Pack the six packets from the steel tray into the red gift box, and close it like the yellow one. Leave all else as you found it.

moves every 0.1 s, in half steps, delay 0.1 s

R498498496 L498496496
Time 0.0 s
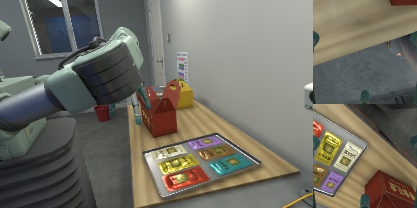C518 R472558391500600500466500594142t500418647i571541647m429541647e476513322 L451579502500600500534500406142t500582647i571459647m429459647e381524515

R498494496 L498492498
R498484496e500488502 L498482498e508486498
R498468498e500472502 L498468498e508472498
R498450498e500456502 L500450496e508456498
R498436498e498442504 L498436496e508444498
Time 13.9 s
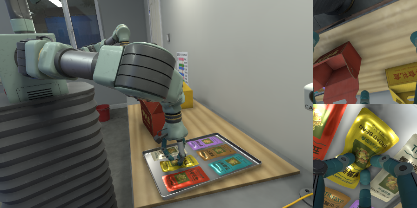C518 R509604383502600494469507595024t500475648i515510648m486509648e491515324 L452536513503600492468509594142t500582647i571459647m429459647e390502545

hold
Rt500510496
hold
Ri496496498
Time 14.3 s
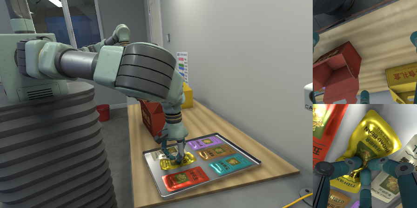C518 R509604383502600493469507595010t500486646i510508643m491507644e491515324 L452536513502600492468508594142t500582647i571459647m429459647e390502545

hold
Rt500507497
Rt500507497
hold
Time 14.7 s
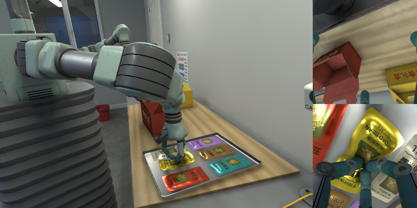C518 R509604383502600493469507595006t500487645i507506642m492507643e491515324 L452536513502600492468508594142t500582647i571459647m429459647e390502545

Rm504496498
hold
hold
hold
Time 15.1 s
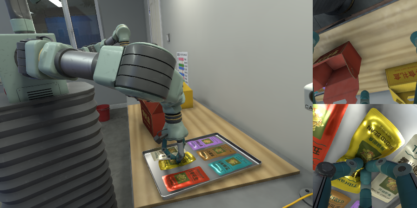C518 R509604383502600493469507595004t500488645i507506642m492506643e491515324 L452536513502600492468508594142t500582647i571459647m429459647e390502545

Ri499497499
hold
hold
R496488500
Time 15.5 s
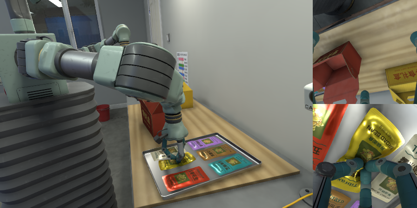C518 R509604383502600493469507595004t500489645i507506642m493506643e491515324 L452536513502600492468508594142t500582647i571459647m429459647e390502545

R496474500t500505498i500498500m502497499
R496446502500496500500m501497499
R498418506500490500500i500499500
R497390512500484500500t500504499m501497499e500456492
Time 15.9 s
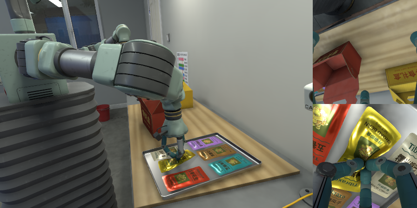C518 R509599383502600494468507595005t500489645i508506643m492506643e491514324 L452536513502600492468508594142t500582647i571459647m429459647e390502545

R497374514500480502500i499499500e502448496
R497372514500478502500
R497382514500478502500m502497499
R497408510500482500500
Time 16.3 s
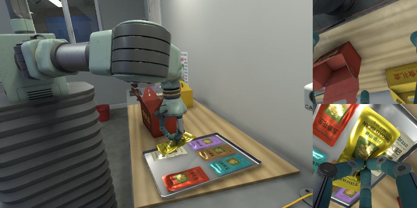C518 R509580385502600494458506591005t500490645i509506644m492507644e490507322 L452536513502600492468508594142t500582647i571459647m429459647e390502545

R496434508500488500500
R496462504
hold
hold
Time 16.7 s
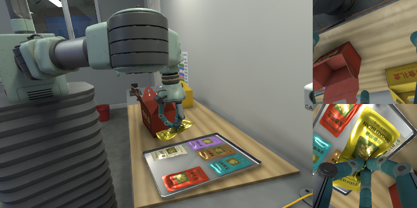C518 R509570386503600495452506588005t500490645i509506644m491507644e490503321 L452536513502600492468508594142t500582647i571459647m429459647e390502545

hold
hold
hold
hold
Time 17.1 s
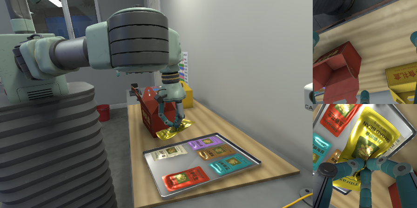C518 R509570386502600494452506588005t500490645i509506644m491507644e490502322 L452536513502600492468508594142t500582647i571459647m429459647e390502545

Rm502497499
hold
hold
hold
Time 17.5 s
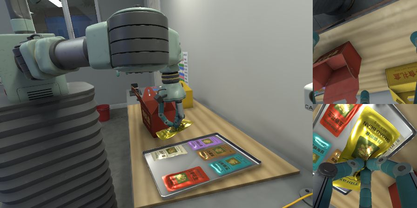C518 R509570386502600494452506588006t500490645i509506644m491507645e490502322 L452536513502600492468508594142t500582647i571459647m429459647e390502545

Ri498498499
hold
hold
hold
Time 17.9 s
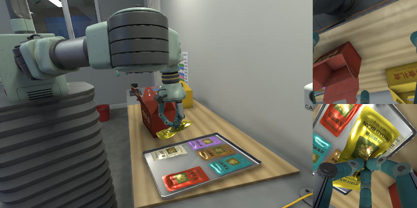C518 R509570386502600494452506588005t500490645i509506644m491507645e490502322 L452536513502600492468508594142t500582647i571459647m429459647e390502545

hold
hold
hold
hold
hold
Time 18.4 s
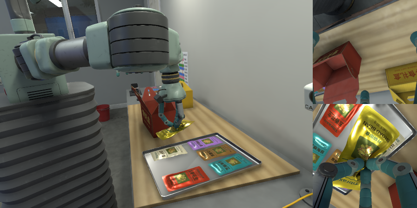C518 R509570386502600494452506588005t500490645i509506644m491507645e490502322 L452536513502600492468508594142t500582647i571459647m429459647e390502545

R496486504500496500500
R495470510500490500500
R493444520500478500500
R490420533500468502500
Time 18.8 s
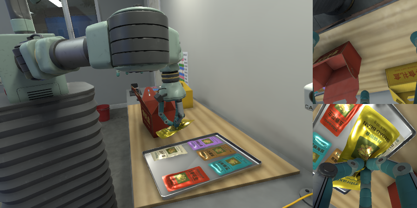C518 R509569387502600494451506587005t500490645i509506644m491507645e490502322 L452536513502600492468508594142t500582647i571459647m429459647e390502545

R488402543500460502500
R485394553500454502500
R481400563500452502500
R478410575500450502500e528444571
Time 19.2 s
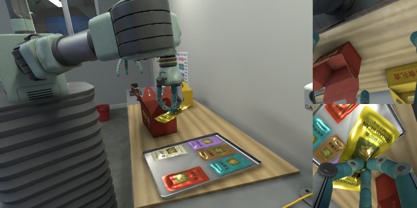C518 R508555393503600495435505575005t500490645i509506644m491507645e492496326 L452536513502600492468508594142t500582647i571459647m429459647e390502545

R475430588500450502500e528444581
R471448600502450502500
R466468612502450502500
R463480620502450502500
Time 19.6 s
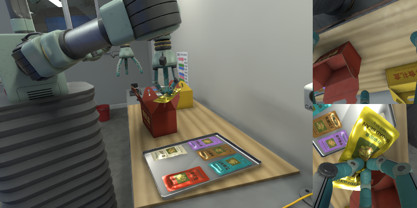C518 R504543406503600496416504554005t500490645i509506644m491507645e497487338 L452536513502600492468508594142t500582647i571459647m429459647e390502545

R461490624500448502500
R461496626502448502500
R461498628502448502500
R461498628502450502500
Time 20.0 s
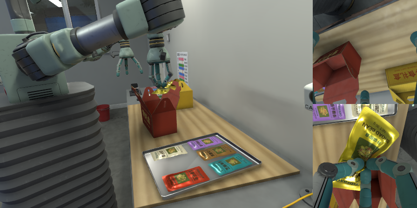C518 R499541426502600497404503529005t500490645i509506644m491507645e501483357 L452536513502600492468508594142t500582647i571459647m429459647e390502545

R461498628502450502500
R461502626502450502500
R463518624502450504500
R464540618502452502500
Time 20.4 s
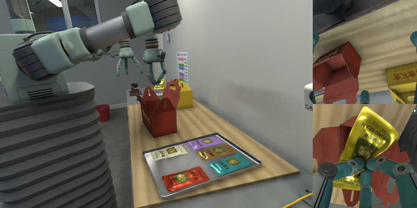C518 R493541446501600499400501501005t500490645i509506644m491507645e502482377 L452536513502600492468508594142t500582647i571459647m429459647e390502545

R469572598502458502500
R474602576502464502500
R483624549502474502500
R488636531502480500500
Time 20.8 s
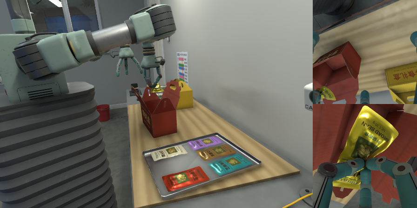C518 R489551464500600499403500476005t500490645i509506644m491507645e500487395 L452536514503600492468509594142t500582647i571459647m429459647e390502545

R491642517502488500500
R494644506
R496642502
R498638498
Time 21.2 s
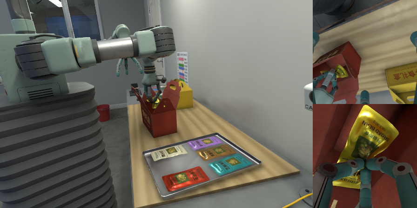C518 R487574468500600499405499468005t500490645i509506644m491507645e501502401 L452536514503600492468509594142t500582647i571459647m429459647e390502545

R498620498
R498598496
R498572496
R498550496
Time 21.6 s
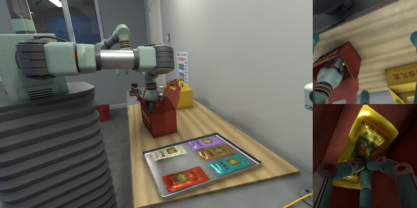C518 R487594469500600499405499468005t500490645i509506644m491507645e500515402 L452536514503600492468509594142t500582647i571459647m429459647e390502545

R498528498
R498514498
hold
hold
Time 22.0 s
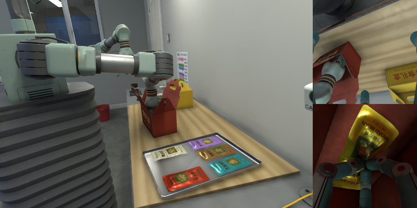C518 R487601469500600500405500468005t500490645i509506644m491507645e499520403 L452536514503600492468509594142t500582647i571459647m429459647e390502545

hold
hold
hold
hold
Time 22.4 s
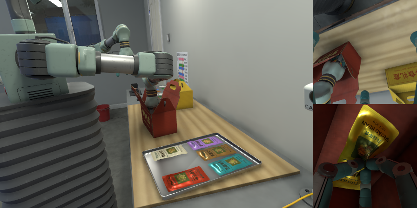C518 R487601469500600500405500468005t500490645i509506644m491507645e499520403 L452536514503600492468509594142t500582647i571459647m429459647e390502545

R500496494
hold
hold
hold
hold
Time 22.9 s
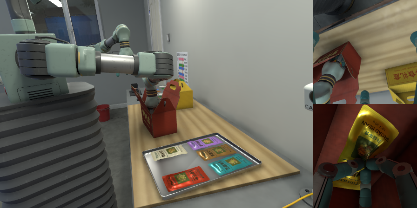C518 R487601468500600500405500468005t500490645i509506644m491507645e499520402 L452536514503600492468509594142t500582647i571459647m429459647e390502545

hold
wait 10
Rt500498500i503501500m498500500
Rt500484502i514507503m486506502
Rt500474501i522512502m477511502
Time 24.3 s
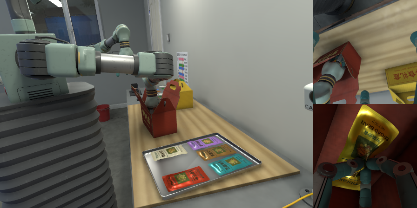C518 R487601468500600500405500468009t500488646i511507644m490507645e499520402 L452536514503600492468509594142t500582647i571459647m429459647e390502545

Rt500475500i521512502m478512501
Rt500486499i513508500m486508500
Rt500495500
hold
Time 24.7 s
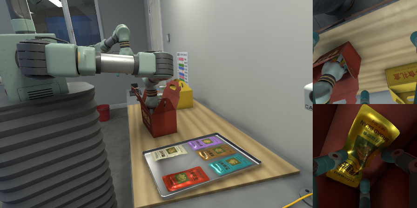C518 R487601468500600500405500468060t500461646i532519647m467519647e499520402 L452536514503600492468509594142t500582647i571459647m429459647e390502545

hold
R500488496
R500474496
R500444498
R498414498
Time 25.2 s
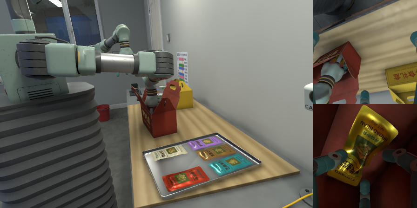C518 R487599468500600500405500468062t500461647i534520646m466520647e499519402 L452536514503600492468509594142t500582647i571459647m429459647e390502545

R498386498
R498366496
R500354492500502500500
R501350488500504500500
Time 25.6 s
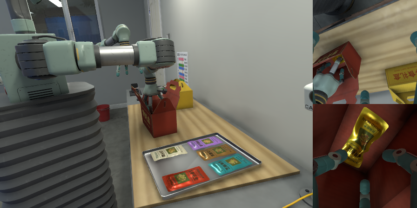C518 R487582468500600500405500468062t500461647i534520646m466520647e501509401 L452536514503600492468509594142t500582647i571459647m429459647e390502545

R505348480500510500500
R510352469498516500500
R515364447498524500500
R520382423498530498500
